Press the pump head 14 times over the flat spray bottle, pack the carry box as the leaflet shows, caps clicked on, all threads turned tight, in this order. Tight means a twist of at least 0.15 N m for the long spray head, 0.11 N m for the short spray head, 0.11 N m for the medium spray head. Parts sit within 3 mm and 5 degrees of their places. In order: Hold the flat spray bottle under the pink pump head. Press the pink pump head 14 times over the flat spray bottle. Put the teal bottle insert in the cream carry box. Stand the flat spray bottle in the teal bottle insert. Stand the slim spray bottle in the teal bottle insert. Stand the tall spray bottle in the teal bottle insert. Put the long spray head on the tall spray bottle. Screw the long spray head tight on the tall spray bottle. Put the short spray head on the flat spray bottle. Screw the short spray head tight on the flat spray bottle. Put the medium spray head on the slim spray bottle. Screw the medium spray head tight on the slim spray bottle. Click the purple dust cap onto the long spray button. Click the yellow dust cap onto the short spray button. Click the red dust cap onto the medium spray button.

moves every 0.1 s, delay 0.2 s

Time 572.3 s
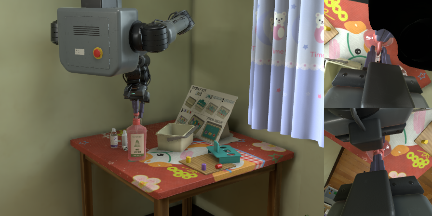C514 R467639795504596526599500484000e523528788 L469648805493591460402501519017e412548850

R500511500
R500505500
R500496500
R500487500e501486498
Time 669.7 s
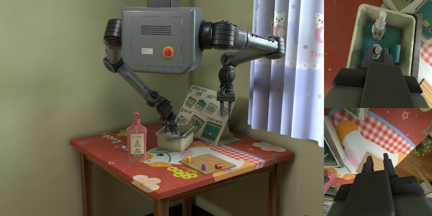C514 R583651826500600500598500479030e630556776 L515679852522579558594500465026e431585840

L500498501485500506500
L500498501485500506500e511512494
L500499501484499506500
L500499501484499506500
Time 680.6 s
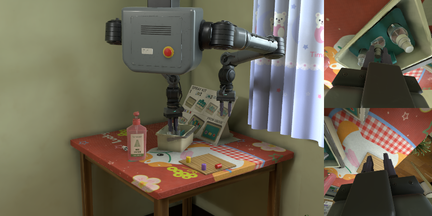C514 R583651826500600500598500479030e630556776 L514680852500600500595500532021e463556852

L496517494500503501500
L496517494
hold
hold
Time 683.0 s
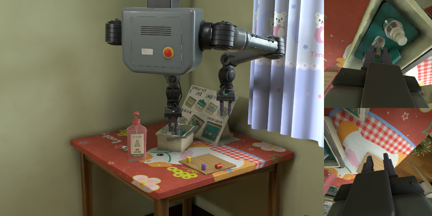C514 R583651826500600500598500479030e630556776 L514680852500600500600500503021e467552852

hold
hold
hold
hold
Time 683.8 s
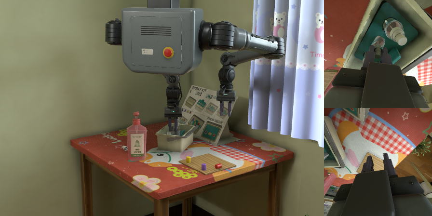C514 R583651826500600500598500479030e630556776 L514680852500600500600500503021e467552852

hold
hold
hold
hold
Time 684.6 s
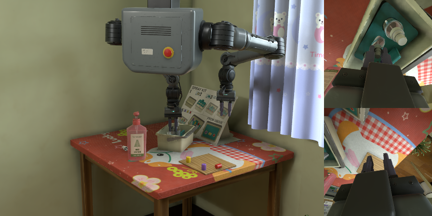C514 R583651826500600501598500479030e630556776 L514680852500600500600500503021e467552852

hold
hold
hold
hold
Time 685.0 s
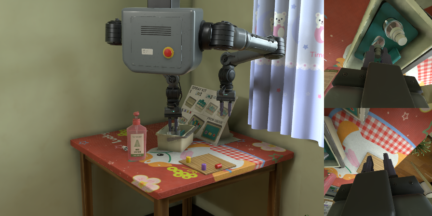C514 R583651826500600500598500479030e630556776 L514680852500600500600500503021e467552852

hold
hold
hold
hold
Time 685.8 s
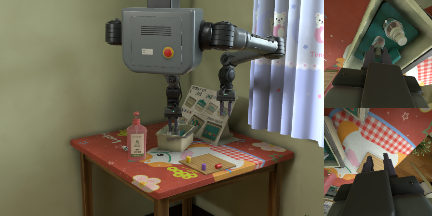C514 R583651826500600500598500479030e630556776 L514680852500600500600500503021e467552852

hold
hold
hold
hold
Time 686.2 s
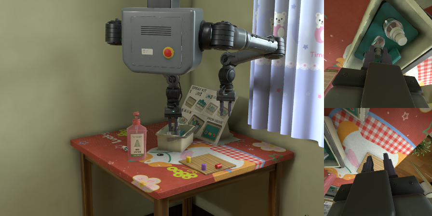C514 R583651826500600501598500479030e630556776 L514680852500600500600500503021e467552852

hold
hold
hold
hold
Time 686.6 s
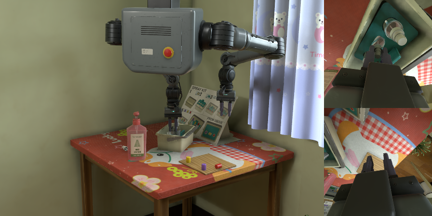C514 R583651826500600500598500479030e630556776 L514680853500600500600500503021e467552852

hold
hold
hold
hold
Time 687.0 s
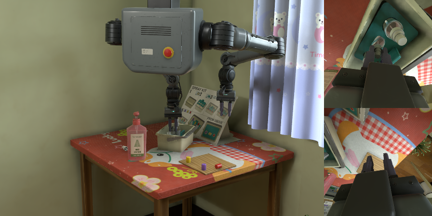C514 R583651826500600501598500479030e630556776 L514680853500600500600500503021e467552852

hold
hold
hold
hold
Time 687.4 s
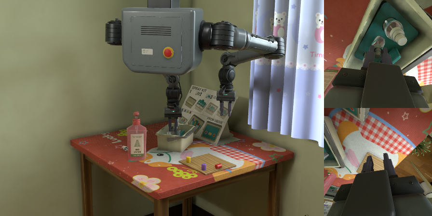C514 R583651827500600501598500479030e630556776 L514680853500600500600500503021e467552852

hold
hold
hold
hold
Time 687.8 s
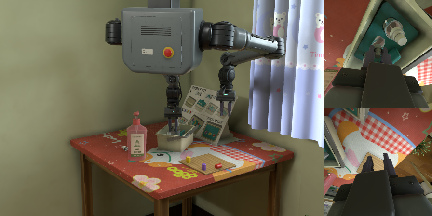C514 R583651827500600501598500479030e630556776 L514680853500600500600500503021e467552852

hold
hold
hold
hold
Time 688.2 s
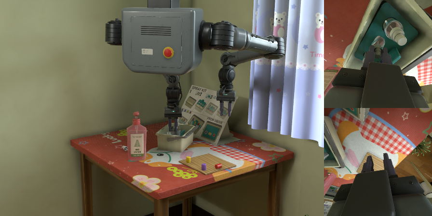C514 R583651827500600501598500479030e630556776 L514680853500600500600500503021e467552852

hold
hold
hold
hold
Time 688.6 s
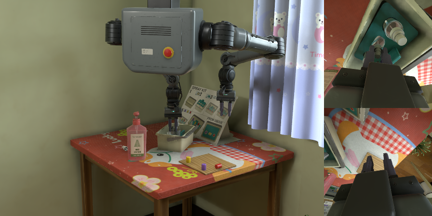C514 R583651827500600500598500479030e630556776 L514680853500600500600500503021e467552852

hold
hold
hold
hold
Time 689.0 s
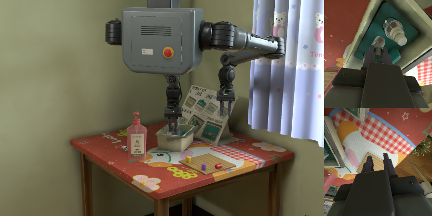C514 R583651827500600501598500479030e630556776 L514680853500600500600500503021e467552852

hold
hold
hold
hold
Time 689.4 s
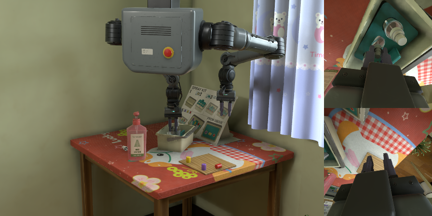C514 R583651827500600501598500479030e630556776 L514680853500600500600500503021e467552852

hold
hold
hold
hold
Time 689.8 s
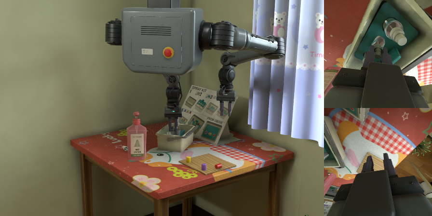C514 R583651827500600501598500479030e630556776 L514680853500600500600500503021e467552852

hold
hold
hold
L497513495
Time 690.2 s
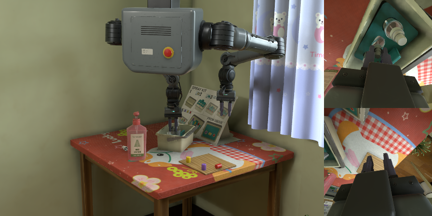C514 R583651827500600501598500479030e630556776 L514680853500600500600500503021e467552852

L498509496
L499505498
L500501499500500500510
L500500499500500500505
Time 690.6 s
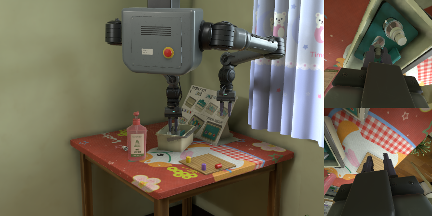C514 R583651826500600500598500479030e630556776 L515680852500600500600500503021e467552852

hold
hold
hold
L500499500
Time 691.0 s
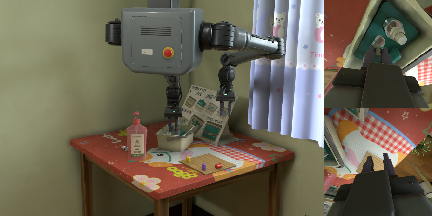C514 R583650826500600500598500479030e630556776 L515679852500600500600500503031e467552852

L500497501500497500500
L500498501500479500500
L500500500500459500500
L500501500500451500500
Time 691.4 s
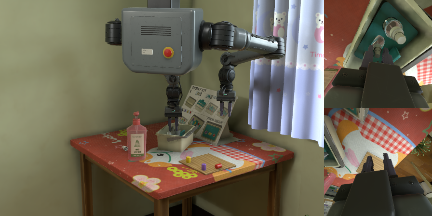C514 R583651826500600500598500479030e630556776 L515679852500600500600500505026e467551853

L500501500500450500500e481522498
L500501500500449500500
L499501500500449501500
L500500500500449500500
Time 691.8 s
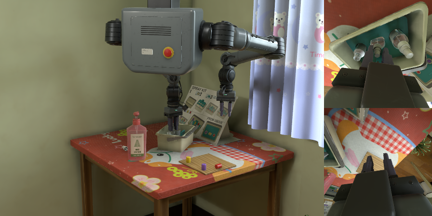C514 R583651826500600500598500479030e630556776 L515678852500600500574500567026e460558852

L501500500501449500500
L499501500500450500500
L500501500500450500500
L500501500500449500500
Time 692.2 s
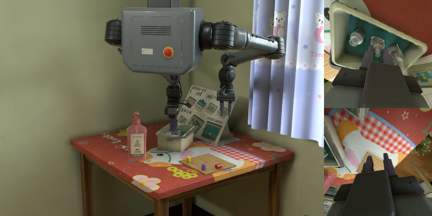C514 R583651826500600500598500479030e630556776 L515678853500600500496500600026e454567850

L501500500500449500500
L500500500500449501500
L500501500500449501500e497510495
L500501500501450500500
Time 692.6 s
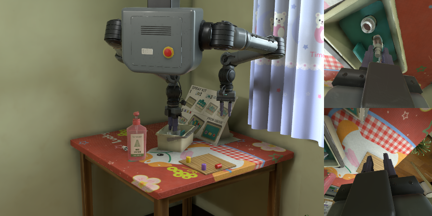C514 R583651826500600500598500479030e630556776 L515678853500600499427500568026e450574848

L500500500501450500500
L500501500500449500500
L500501500500449500500
L500500500500449500500
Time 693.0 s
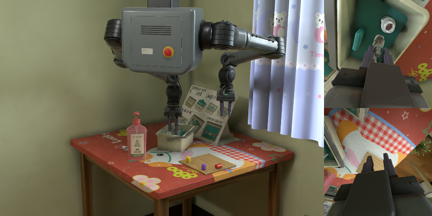C514 R583651826500600500598500479030e630556776 L514679852500600500400500497026e448579845

L500500500500450500500
L500500500500449501500e499509495
L500500500500449501500
L501500500500450500500
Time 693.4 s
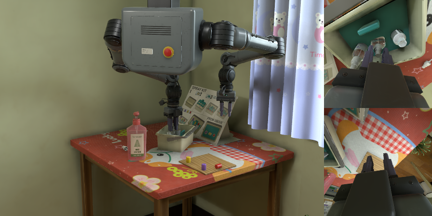C514 R583651826500600500598500479030e630556776 L514679853500600500431500428026e447584842

L500501499500450500500
L500501499500449500500e500504496
L501500500500449500500e501497501
L501499501501449500500e500499501
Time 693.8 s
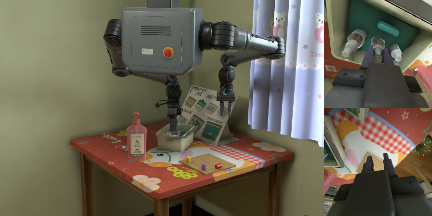C514 R583651826500600500598500479030e630556776 L514679852500600499491499400026e446588840

L500500500500453500500e500500501
L499501499500471500500
L500500501500490500500
L500500500
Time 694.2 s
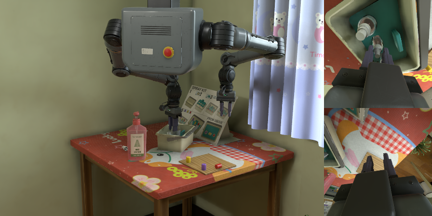C514 R583651826500600500598500479030e630556776 L515679852500600500566500425026e446587840

hold
hold
hold
L500500500500500500474
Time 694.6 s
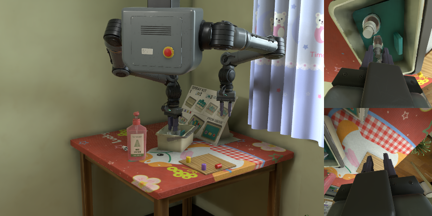C514 R583651826500600500598500479030e630556776 L514679852500600500569500428026e446587840

hold
hold
hold
hold
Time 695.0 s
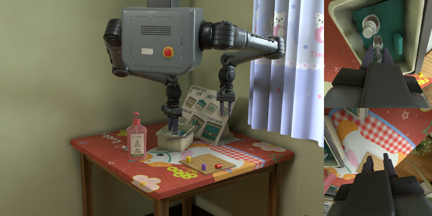C514 R583651826500600500598500479030e630556776 L514679852500600500569500428026e446587840

hold
hold
hold
hold
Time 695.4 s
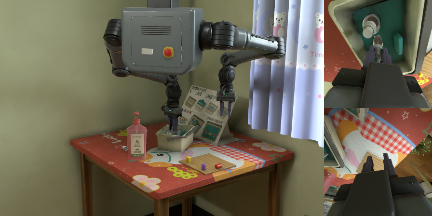C514 R583651826500600500598500479030e630556776 L514679852500600500569500428017e446587840

L500502499
L499504499500503500500
L499505499500521500500
L499505499500541500500
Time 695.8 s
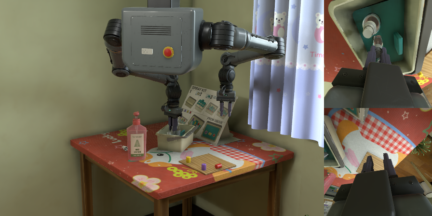C514 R583651826500600500598500479030e630556776 L514679852500600500569500427016e446587840

L499505499500551500500
L499505499500553500500e504487508
L499505499500554500500e505486509
L499505499500554500500
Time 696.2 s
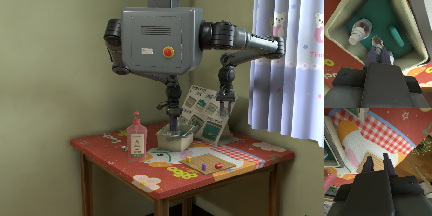C514 R583651826500600500598500479030e630556776 L514679852500600500515500401016e447583843

L499505498500554500500
L499505499500554500500
L499505499500554500500
L499505499500553500500
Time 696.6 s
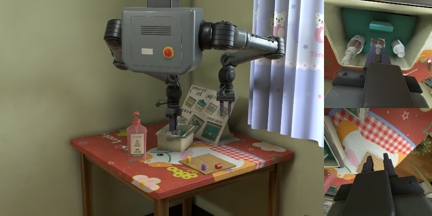C514 R583651826500600500598500479030e630556776 L514679852500600500446500416016e448578845

L499505499500553500500e509486506
L499505499500554500500e509485506
L499505499500554500500e509486505
L499505499500554500500
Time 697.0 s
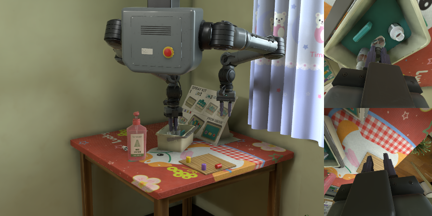C514 R583651826500600500598500479030e630556776 L514679852500600500402500481016e451572848

L499505499500554500500
L499505499500553500500
L499505499500553500500
L499505499500554500500
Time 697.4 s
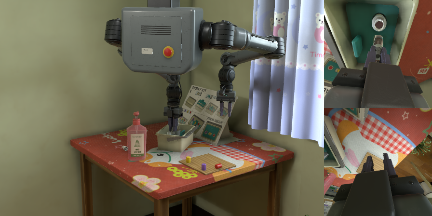C514 R583651826500600500598500479030e630556776 L514679852500600500425500566016e456564851

L499505499500554500500e508493501
L499505499500554500500e503500500
L499505499500554500500e500503499
L499505499500551500500e501502499
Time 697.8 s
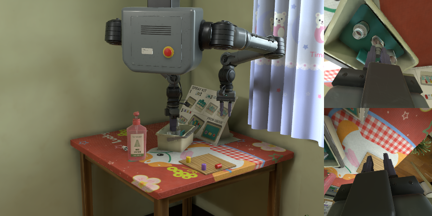C514 R583651826500600500598500479030e630556776 L514679852500600500496500600016e459560852

L498508498500533500500
L497511496500513500500
L496514495
L496517494500503501500
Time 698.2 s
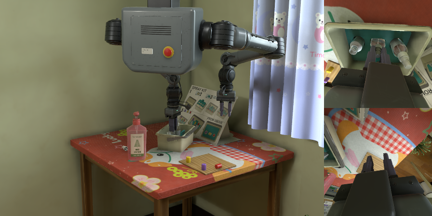C514 R583651826500600500598500479030e630556776 L514679853500600500553500585016e460560852

L495518494499520501500e500513496
L496517494499541500500e504507498
L495517494499551500500e512499499
L496517494499550501500
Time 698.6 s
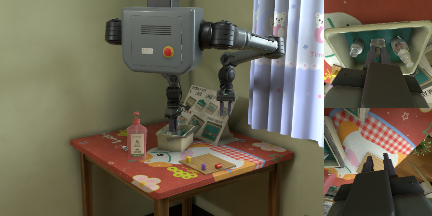C514 R583651827500600501598500479030e630556776 L514680853500600500570500571016e460559852

L496517494500533501500
L495517494500513501500
L495517494
hold
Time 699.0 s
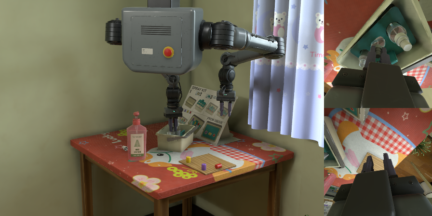C514 R583651826500600500598500479030e630556776 L514680853500600500598500521016e464555852

hold
hold
hold
hold
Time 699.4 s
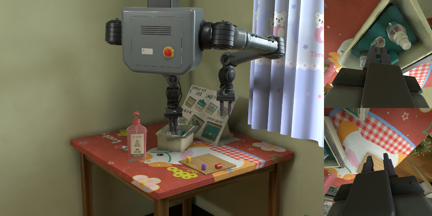C514 R583651827500600501598500479030e630556776 L514680853500600500598500521016e464555852

hold
hold
hold
hold
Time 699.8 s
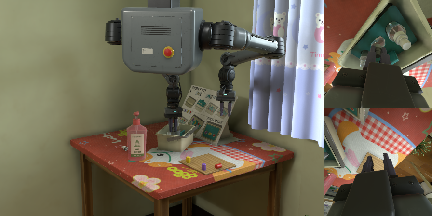C514 R583651827500600501598500479030e630556776 L514680853500600500598500521016e464555852

hold
hold
hold
hold
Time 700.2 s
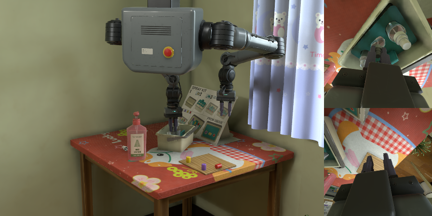C514 R583651827500600501598500479030e630556776 L514680853500600500598500521016e464555852

hold
hold
hold
hold
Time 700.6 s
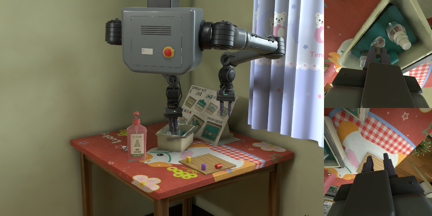C514 R583651827500600501598500479030e630556776 L514680853500600500598500521016e464555852

hold
hold
hold
hold
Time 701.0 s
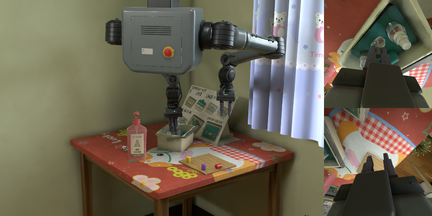C514 R583651827500600501598500479030e630556776 L514680853500600500598499521016e464555852

hold
hold
hold
hold
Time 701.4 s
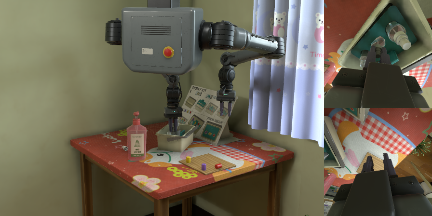C514 R583651827500600501598500479030e630556776 L514680853500600500598499521016e464555852

hold
hold
hold
hold
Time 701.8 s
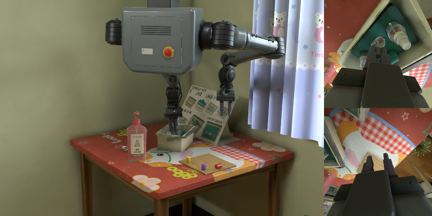C514 R583651827500600501598500479030e630556776 L514680853500600500598499521016e464555852

hold
hold
hold
hold
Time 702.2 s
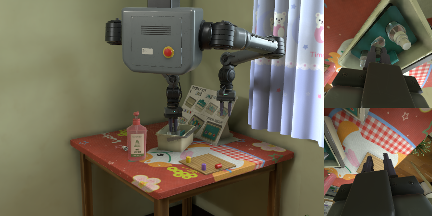C514 R583651827500600501598500479030e630556776 L514680853500600501598499521016e464555852

hold
hold
hold
hold
